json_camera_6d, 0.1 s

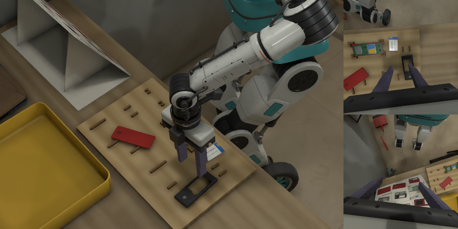R -155 -444 1549, 3 61 79, 24 76 -60, 128. L 50 121 1411, 10 66 74, 69 50 -53, 55. Camera 2041, -3 -61 -79
{"right": {"position": [-0.155, -0.444, 1.549], "rotation": [0.970, -0.206, 0.128, 0.241, 0.762, -0.601], "gripper": 0.128}, "left": {"position": [0.050, 0.121, 1.411], "rotation": [0.722, -0.561, 0.405, 0.685, 0.499, -0.531], "gripper": 0.055}}

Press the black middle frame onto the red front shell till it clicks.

{"right": {"position": [-0.155, -0.444, 1.548], "rotation": [0.970, -0.207, 0.128, 0.242, 0.763, -0.600], "gripper": 0.128}, "left": {"position": [0.055, 0.151, 1.399], "rotation": [0.716, -0.565, 0.410, 0.689, 0.479, -0.543], "gripper": 0.055}}
